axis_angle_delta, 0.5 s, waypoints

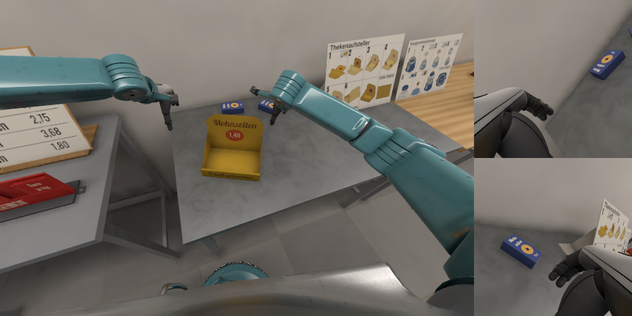R 636 -223 112, 19 6 -98, 72 -68 10, 64, tips 15 7 124, 21 86 125, 4 86 125. L 639 158 153, 10 -1 -99, -99 7 -10, 96, tips 15 12 123, 21 -104 125, 4 -106 125. Base. Camera 164 -8 498, 60 -7 -80, -12 -99 0

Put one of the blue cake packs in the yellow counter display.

right position: 0.0 -0.1 0.0; rotation: 0.01 0.30 0.95 0.9; gripper: 6.4; thumb: 0.0 0.0 0.0; index: 0.0 0.0 0.0; middle: 0.0 0.0 0.0
left thumb: 0.0 0.0 0.0; index: 0.0 -0.2 0.0; middle: 0.0 0.0 0.0
base: 3.8 -6.6 1.3
